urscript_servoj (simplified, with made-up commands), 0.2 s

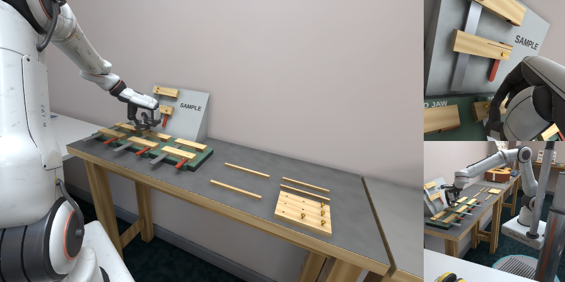R joints -60 16 100 -68 75 80, 475 422 55, 9 -3 -100, 94 -32 9, 0, tips 24 56 154, 27 73 156, 9 62 101, -14 57 90, -30 56 81. Torso joints 388. Base. Camera 95 -330 392, 65 63 -42, 72 -69 6
servoj([-1.0461, 0.2730, 1.7516, -1.1910, 1.3053, 1.3889])
rq_move(255)
set_thumb([0.024, 0.056, 0.154])
set_index([0.027, 0.073, 0.156])
set_middle([0.009, 0.062, 0.101])
set_ring([-0.014, 0.057, 0.090])
set_little([-0.030, 0.056, 0.081])
set_torso([0.388])
set_base([0.000, 0.000, 0.0000])

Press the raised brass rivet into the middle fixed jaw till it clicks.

servoj([-1.0462, 0.2785, 1.7636, -1.1916, 1.2921, 1.4057])
set_thumb([0.024, 0.059, 0.153])
set_index([0.027, 0.071, 0.156])
set_middle([0.009, 0.062, 0.097])
set_ring([-0.014, 0.058, 0.087])
set_little([-0.030, 0.057, 0.078])
set_base([0.000, 0.000, -0.0001])
